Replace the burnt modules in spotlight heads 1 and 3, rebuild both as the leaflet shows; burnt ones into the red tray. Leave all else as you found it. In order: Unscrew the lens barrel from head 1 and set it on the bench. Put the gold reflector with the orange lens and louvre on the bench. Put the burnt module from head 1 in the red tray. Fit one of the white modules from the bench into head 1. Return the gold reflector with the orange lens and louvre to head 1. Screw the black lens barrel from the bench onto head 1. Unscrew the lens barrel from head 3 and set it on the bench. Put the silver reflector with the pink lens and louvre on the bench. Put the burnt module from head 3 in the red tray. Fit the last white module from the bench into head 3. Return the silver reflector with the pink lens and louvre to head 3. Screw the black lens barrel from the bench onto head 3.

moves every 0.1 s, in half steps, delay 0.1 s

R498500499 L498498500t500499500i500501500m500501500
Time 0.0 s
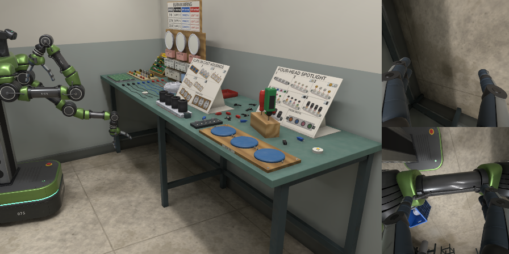C520 R268600742500600500597500526126t500425646i512574647m488574647e315624755 L352762878546588513415548477126t500575645i512426647m488426647e261681854

R500498498498498507500 L498498499500498500500t500491500i500509500m500509500
R503494495496494517500 L498498499498496500500t500488500i500512500m500512500
R512488489491488537500 L497498497496492499500t500489500i500511500m500511500
R520482483485480557500 L497498495494490499500t500489500i500511500m500511500
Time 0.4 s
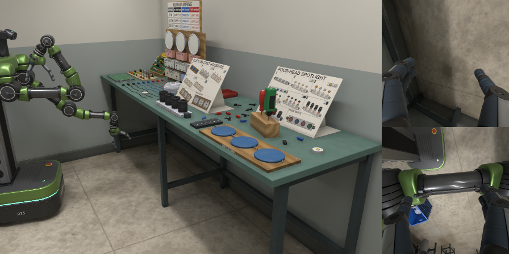C520 R268600742497600499596503527126t500425646i512574647m488574647e315625755 L352762878546588513415548477116t500567646i512434647m488434647e261681854

R536478477482474577500 L494496493494486499500t500489500i500511500m500511500
R550474476481470591500 L494496491492482500500t500489500i500511500m500511500
R568476475481470599500 L494496491492482500500t500489500i500511500m500511500
R583480476484470605500 L494496491490480500500t500489500i500510500m500510500
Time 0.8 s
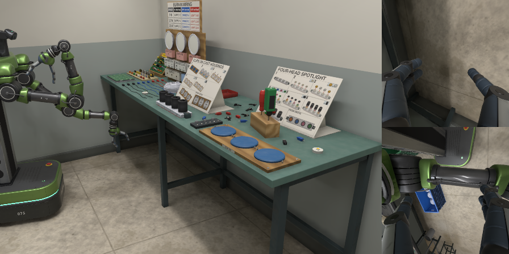C520 R272597739462592488584540536126t500425646i512574647m488574647e313638753 L351762877545588513417547469089t500554646i512448647m488448647e260682854

R599488476487472606500 L491496490490480500500t500493500i500506500m500506500
R609496476489474608500 L491496490490480502500t500498500
R617508474493480607500 L491496490490482502500t500494499i500505499m500505499
R620516469495486608500 L491498490490482502500t500484498i500513499m500513499
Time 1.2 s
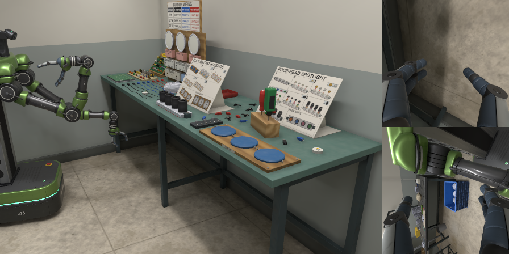C520 R288593734417548471534584542126t500425646i512574647m488574647e306657750 L350762876543589513422544456070t500544646i512457647m488457647e259683854

R619522463497494608500 L489498490490482502500t500495500i500504500m500504500
R615526456500504609500 L487498491490480502500t500505500i500497500m500497500
R607522447499516607500 L488498493490480502500
R594516438499528605500 L486498493490480502500t500506500
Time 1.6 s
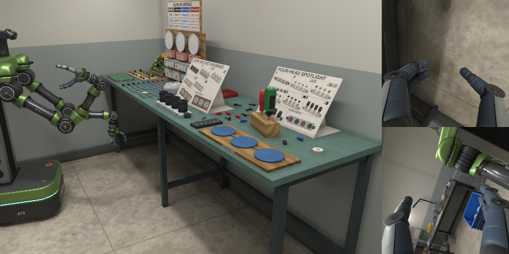C520 R307595728405492469479589541126t500425646i512574647m488574647e297674743 L349762874540591513426540446061t500539645i512461646m488461646e258684854

R581508429498538601500 L486500495491480504500
R572500423495548598500 L485502496491480504500
R569502419494554594500 L483502498491480504500
R568508418492558593500 L481502498491482504500
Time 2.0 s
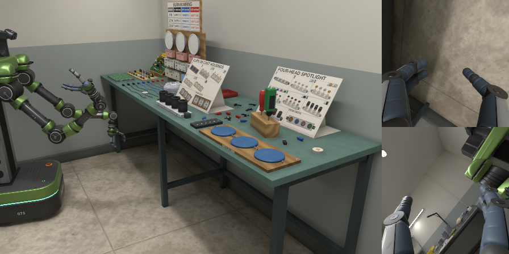C520 R321595717420441488444567549126t500425646i512574647m488574647e285687733 L347762873537592512432536436067t500543645i512459646m488459646e257685854

R571522413492560593500 L480504501491482504500
R572538408490560593500 L478504501491482504500
R573556402490560593500 L476506502493480506500
R570574397490560593500 L476506502493480506500
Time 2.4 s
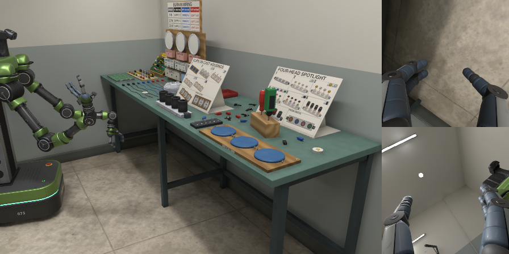C520 R332597706453412510436542565126t500425646i512574647m488574647e272696723 L344763873534593512437532429067t500543645i512459646m488459646e255686855

R563592394491558591500 L476506504493480506500
R555606394491556589500 L474506504491480506500
R548618400488554587500 L474506504493480506500
R539626408484554586500 L473506507493480506500
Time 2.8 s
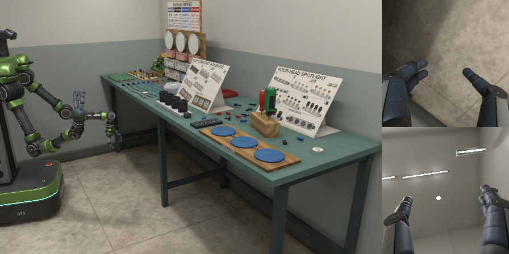C520 R344610689507403523446515583126t500425646i512574647m488574647e257703718 L340764874529595511445527421067t500543645i512459646m488459646e253688855

R531628423479552583500 L473506507493480506500
R521620441476548578500 L471508509493480506500
R514600464479534567500 L477508506493484506500
R510576481490516552500 L483504504497488505500
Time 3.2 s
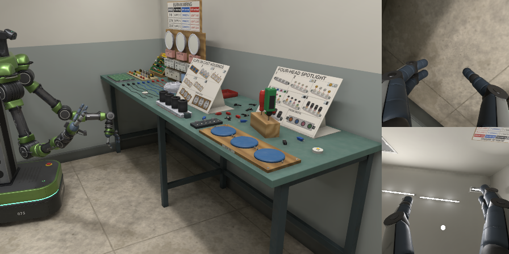C520 R352633675561424522471505596126t500425646i512574647m488574647e244707719 L335765875524596511454521414067t500543645i512459646m488459646e250690856

R506556492501504537500 L488502503
R506544501505496530500 L490500502499496502500
R507540504507494527500 L492500502498496500500
R508538506507492527500 L492500502498496500500
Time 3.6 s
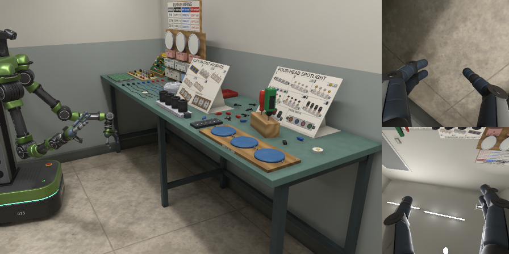C520 R354643674576438520474501597126t500425646i512574647m488574647e238708721 L333766875522597511457519412067t500543645i512459646m488459646e249690856

R510540506506492525500 L492502502499496502500
R509540504506492525500 L492502502499496502500
R509540504508494525500 L492500502499496502500
R504556507505494536500 L490502502499494502500
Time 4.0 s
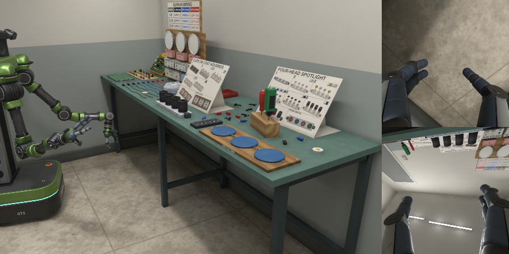C520 R356650675584451522471492595126t500425646i512574647m488574647e236708722 L332766876521597510460518410067t500543645i512459646m488459646e248691856

R497590515499494556500 L483504506497488503500
R484622520485494574500 L475506508495484505500
R471644524471496585500 L471506509493482506500
R456648521460494588500 L469504509494480508500
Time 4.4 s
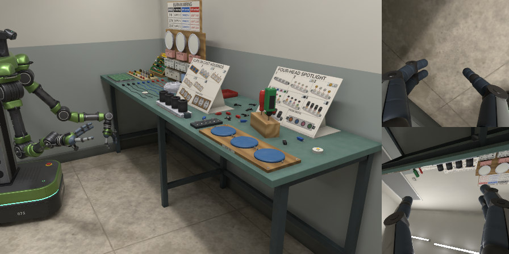C520 R356666677594478525472485595126t500425646i512574647m488574647e233709724 L329767876518598509465515408067t500543645i512459646m488459646e247692857

R442648516451492586500 L469506509494480508500
R428640509447488585500 L469506509494480508500
R413634507448484583500 L469506508494482508500
R400624504450480582500 L469504508494482508500
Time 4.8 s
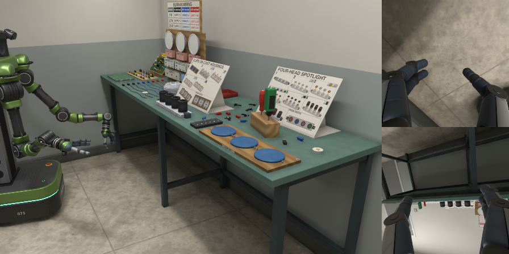C520 R347691680591531527472498596126t500425646i512574647m488574647e228709727 L324768878513599508475511404067t500543645i512459646m488459646e244693857

R387614501453478579500 L469504508494482508500
R377604501457474578500 L471502507494480510500
R366592500461472577500 L471502507494480510500
R358580501467470578500 L473500507494480510500
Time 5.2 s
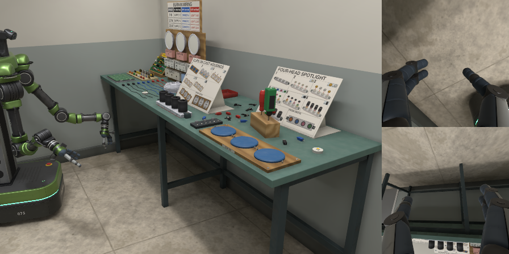C520 R329710680565572523459507591126t500425646i512574647m488574647e225709730 L320769879507600505485506401067t500543645i512459646m488459646e242695858

R352566501471468577500 L472500505494482508500
R353552503474466572500 L472500505494482508500
R361538505481466566500 L474500504494484508500
R382526504487470555500 L478500503495486505500
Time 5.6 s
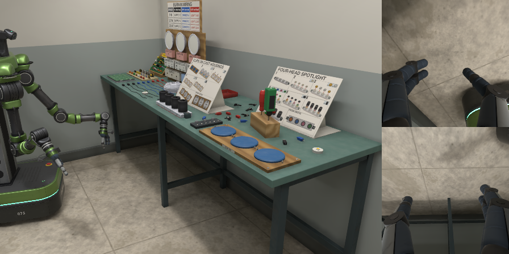C520 R304722680526595517442501582126t500425646i512574647m488574647e221709733 L315769880502600502495502400067t500543645i512459646m488459646e239696858

R411516505491478541500 L484500502495490505500
R443508502494486528500
R469502501497492515500 L494498501499496502500
hold
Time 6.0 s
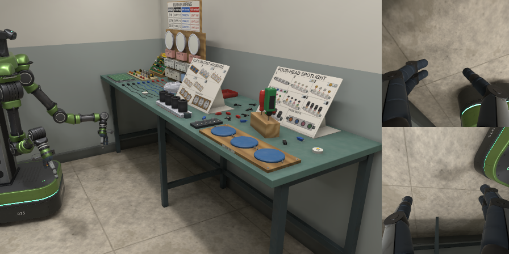C520 R290725680502599514434491574126t500425646i512574647m488574647e219709735 L313770880500600500500500400067t500543645i512459646m488459646e238697859

L498498500
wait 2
R500498500 L500498498
R500494500e502494500 L500492498e500494500
R500484500e500486500 L500484500e500484500
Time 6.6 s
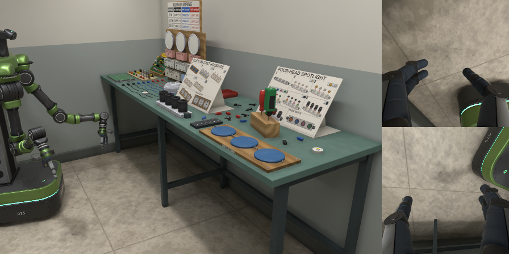C520 R289725680500599514433490574126t500425646i512574647m488574647e219709735 L312769880499600500501500400067t500543645i512459646m488459646e238697859

R500474500e500474500 L500474500e500474500
R500464500e500464500 L500464500e500462500
R500454500e500454500 L498454500e500454500
R500444500e501448498 L498444500e500448500
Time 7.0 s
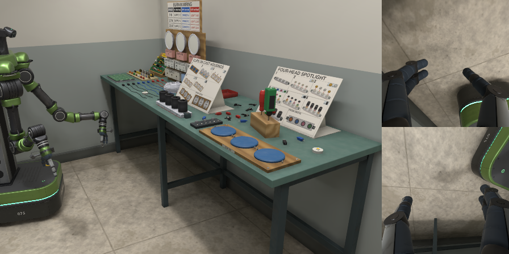C520 R289721681501599514433490574126t500425646i512574647m488574647e219706734 L312765880499600500501500400067t500543645i512459646m488459646e238694859

R498436500e505446497 L498434500e498446500
R498432500e505446495 L500432500e498446499
R498436499e503446497 L500436500e500446500
R498442499e501446498 L500442500e500444500
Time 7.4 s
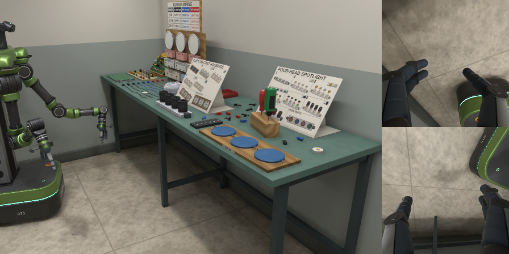C520 R289711681501599514433490574126t500425646i512574647m488574647e219698734 L312755880499600500501500400067t500543645i512459646m488459646e237685858

R500446498e500444500 L500444498e500444500
R500444500e500444500 L500444500e500444500
R500446500e500444500 L500444500e500444500
R498444500e500444500 L498444500e500444500
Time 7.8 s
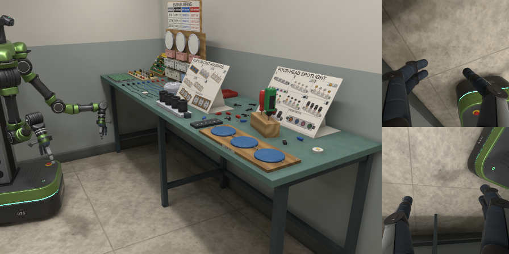C520 R289702680501599514433490574126t500425646i512574647m488574647e220689734 L312746880499600500501500400067t500543645i512459646m488459646e237677858

R498446500e498444500 L498444500e500444500
R498442500e500444500 L498442500e500444500
R498444500e500444500 L500444500e500444500
R500444500e500444500 L500444500e500444500
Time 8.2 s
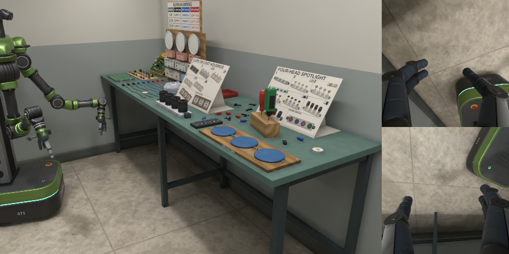C520 R289693681501599514433490574126t500425646i512574647m488574647e220680734 L312737880499600500501500400067t500543645i512459646m488459646e237668858

R500442500e502444500 L500442498e500444500
R500444500e500444500 L500442498e500444500
R498444499e500444500 L498444499e500444500
R498446499e498444500 L498446500e500444502
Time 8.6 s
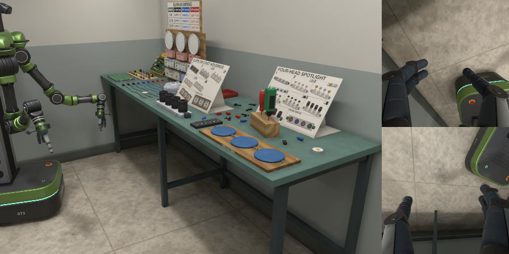C520 R289684681501599514433490574126t500425646i512574647m488574647e220671734 L312728880499600500501500400067t500543645i512459646m488459646e237659858

R498444499e500444500 L498444500e500444500
R498444500e500444500 L500444500e502444501
R498442500e502444500 L500442500e500444500
R498444500e500444500 L500444500e502444500
